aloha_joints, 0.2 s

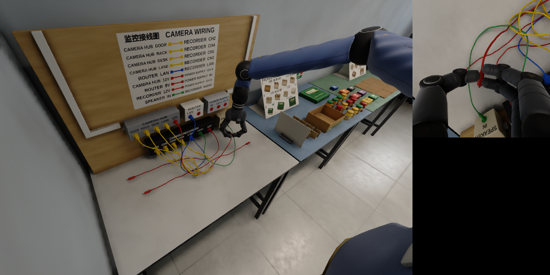R joints 88 59 -110 94 -68 4 83, 720 -467 142, -6 11 -99, 74 67 3, 2, tips 0 -13 159, 15 11 159, -15 12 161. Torso joints 881. Base. Camera 288 185 822, 51 -53 -68, -68 -73 6
[1.531, 1.023, -1.912, 1.640, -1.186, 0.069, 1.445, 0.01, 0.000, -0.013, 0.159, 0.015, 0.011, 0.159, -0.015, 0.012, 0.161, 0.881, 0.000, 0.000, 0.000]

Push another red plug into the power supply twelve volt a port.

[1.587, 1.011, -1.933, 1.634, -1.224, 0.023, 1.206, 0.00, 0.000, 0.003, 0.148, 0.015, 0.000, 0.153, -0.015, -0.005, 0.152, 0.881, 0.000, 0.000, 0.000]
